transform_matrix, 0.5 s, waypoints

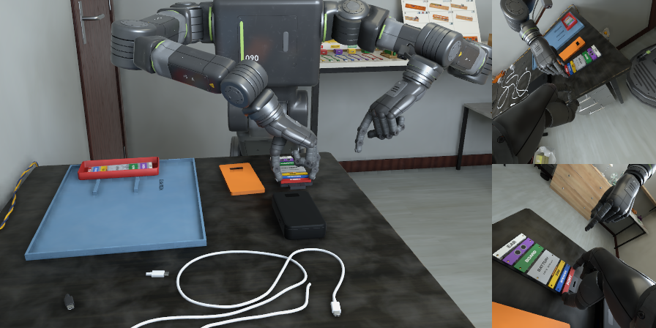R 517 70 774, 0 1 -100, -15 99 1, 35, tips 15 13 124, 15 81 125, 6 43 74, -10 40 66, -22 39 60. L 464 265 822, -3 11 -99, -29 95 11, 0, tips 33 -77 94, 28 -109 121, 6 -41 64, -10 -37 59, -22 -37 55. Base. Camera 1502 32 1161, -94 -6 -35, -6 100 -1
right matrix: -0.988 -0.154 0.001 0.517 -0.154 0.988 0.005 0.070 -0.002 0.005 -1.000 0.774; gripper: 0.035; thumb: 0.015 0.013 0.124; index: 0.015 0.081 0.125; middle: 0.006 0.043 0.074; ring: -0.010 0.040 0.066; little: -0.022 0.039 0.060
left matrix: -0.956 -0.293 -0.027 0.464 -0.294 0.949 0.111 0.265 -0.007 0.114 -0.993 0.822; gripper: 0.000; thumb: 0.033 -0.077 0.094; index: 0.028 -0.109 0.121; middle: 0.006 -0.041 0.064; ring: -0.010 -0.037 0.059; little: -0.022 -0.037 0.055
base: 0.000 0.000 0.000

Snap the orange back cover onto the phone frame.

right matrix: -0.982 -0.191 0.000 0.506 -0.191 0.982 0.003 0.024 -0.001 0.003 -1.000 0.789; gripper: 0.040; thumb: 0.015 0.010 0.124; index: 0.015 0.085 0.125; middle: 0.007 0.043 0.074; little: -0.021 0.039 0.060
left thumb: 0.033 -0.078 0.094; middle: 0.006 -0.040 0.065; little: -0.022 -0.038 0.055
